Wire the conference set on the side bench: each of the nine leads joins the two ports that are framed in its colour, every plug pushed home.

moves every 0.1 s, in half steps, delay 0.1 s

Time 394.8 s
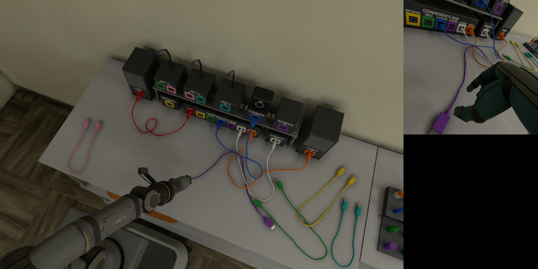C565 R484732321487594530594501535019t513517605i513561605m506536562e424642249

R509502496511460504500e580532416
R510506497510458507500e592548409
R513506498512450509500
R513508498512438513500
R516510498515430516500
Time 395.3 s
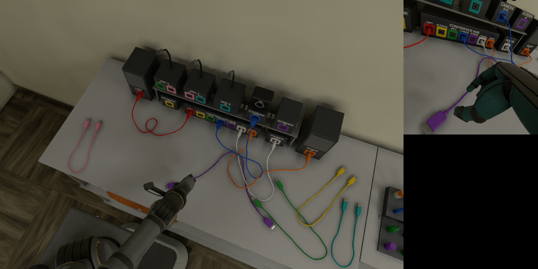C565 R486732321471590532575501566019t513517605i513561605m506536562e446656227

R517510500514428519500
R517510502513428520500
R514508502508428521500e593608518
R512508503507428522500e582564554
R512506506505428524500e574528580
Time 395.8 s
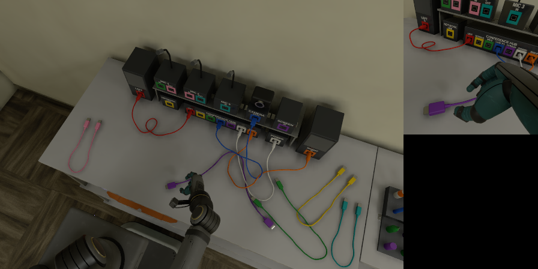C565 R488734320443581515528502596019t513517605i513561605m506536562e470685222

R512504506504430522500e565506598
R512502506503434520500e556500605
R509500506501446514500e542506591
R506500505498462511500e529512566
R502500503498478507500
